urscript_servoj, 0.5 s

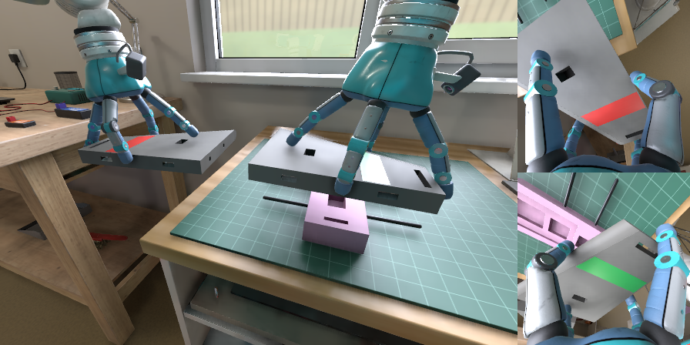R joints 109 48 -107 112 -75 52 109, 409 -108 117, 2 14 -99, -85 52 6, 103, tips 0 -60 123, 86 0 116, 0 56 123, -86 0 116. L joints 81 54 -77 89 -80 77 -125, 506 205 105, -5 -16 -99, -99 -8 6, 93, tips 0 54 123, 88 0 115, 0 -52 123, -88 0 115. Torso joints 411. Base. Head 2 28. Camera 169 3 232, 89 2 -46, 3 -100 0
servoj([1.9058, 0.8380, -1.8680, 1.9621, -1.3012, 0.9144, 1.8993]) # right
rq_move(47) # right
set_thumb([0.000, -0.060, 0.123]) # right
set_index([0.086, 0.000, 0.116]) # right
set_middle([0.000, 0.056, 0.123]) # right
set_ring([-0.086, 0.000, 0.116]) # right
servoj([1.4218, 0.9415, -1.3473, 1.5517, -1.3908, 1.3515, -2.1817]) # left
rq_move(66) # left
set_thumb([0.000, 0.054, 0.123]) # left
set_index([0.088, 0.000, 0.115]) # left
set_middle([0.000, -0.052, 0.123]) # left
set_ring([-0.088, 0.000, 0.115]) # left
set_torso([0.411])
set_base([0.000, 0.000, 0.0000])
set_head([0.0270, 0.4814])

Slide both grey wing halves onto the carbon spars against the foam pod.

servoj([1.8781, 1.2628, -1.9884, 2.1083, -1.3234, 0.9365, 1.5863]) # right
rq_move(80) # right
set_thumb([0.000, -0.055, 0.123]) # right
set_middle([0.000, 0.050, 0.123]) # right
servoj([1.4400, 0.6163, -1.4036, 1.1820, -1.4267, 1.3465, -2.3863]) # left
rq_move(96) # left
set_thumb([0.000, 0.052, 0.124]) # left
set_index([0.088, 0.000, 0.116]) # left
set_middle([0.000, -0.048, 0.124]) # left
set_ring([-0.090, 0.000, 0.113]) # left
set_base([0.000, 0.000, 0.0006])
